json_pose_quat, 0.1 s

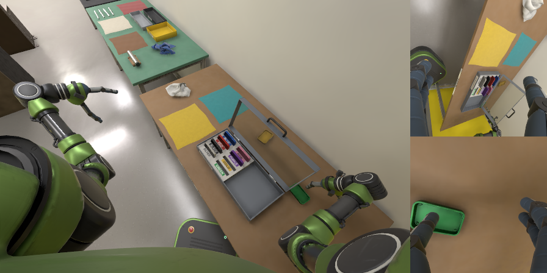R 398 -510 918, -3 -20 -98, -41 -89 20, 117, tips 0 -68 146, 12 66 147, -12 66 147. L 525 552 1183, 31 -45 -84, 78 -39 49, 126, tips 0 75 145, 12 -74 147, -12 -74 147. Base. Camera 101 14 1749, 52 10 -85, 19 -98 0
{"right": {"position": [0.398, -0.510, 0.918], "rotation": [0.102, 0.973, -0.208, 0.006], "gripper": 0.117, "thumb": [0.000, -0.068, 0.146], "index": [0.012, 0.066, 0.147], "middle": [-0.012, 0.066, 0.147]}, "left": {"position": [0.525, 0.552, 1.183], "rotation": [0.284, 0.833, 0.475, 0.022], "gripper": 0.126, "thumb": [0.000, 0.075, 0.145], "index": [0.012, -0.074, 0.147], "middle": [-0.012, -0.074, 0.147]}, "base": [0.000, 0.000, 0.000]}

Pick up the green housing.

{"right": {"position": [0.403, -0.496, 0.912], "rotation": [0.064, 0.961, -0.269, -0.020], "gripper": 0.116, "thumb": [0.000, -0.067, 0.146]}, "left": {"rotation": [0.284, 0.833, 0.475, 0.021]}}
